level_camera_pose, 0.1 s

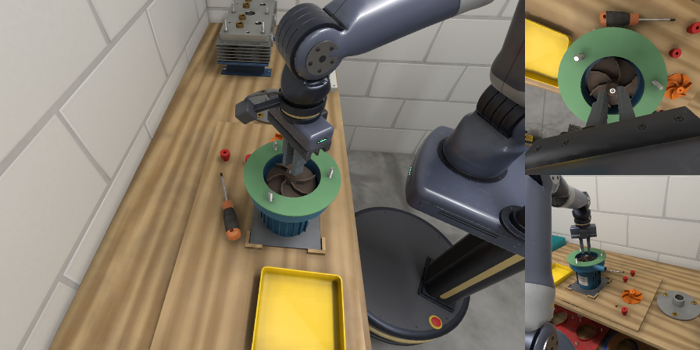R 55 385 331, -1 100 0, -52 0 86, 18. Base. Camera 596, 0 78 62, 100 0 0
R514596333499600500448500586018 B500500500

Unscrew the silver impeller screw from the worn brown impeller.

R514599333
